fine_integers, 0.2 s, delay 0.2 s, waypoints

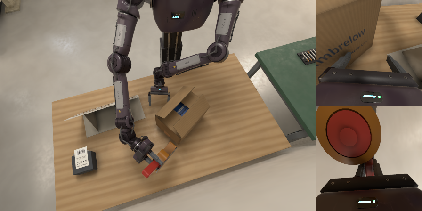R 767 -228 271, 76 65 0, -53 62 57, 22. L 390 -172 99, 75 -15 -64, -19 -98 0, 109. Base. Camera 797 -213 1069, -38 3 -92, 15 99 -3
76692,-22835,27100,-821,16655,10235,2190,39041,-17216,9863,27611,-2706,12892,10914,0,0,0

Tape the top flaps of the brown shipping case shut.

76651,-22909,27188,-906,16676,10291,16,42145,-14807,9786,27566,-2906,12801,10947,-11,-8,0
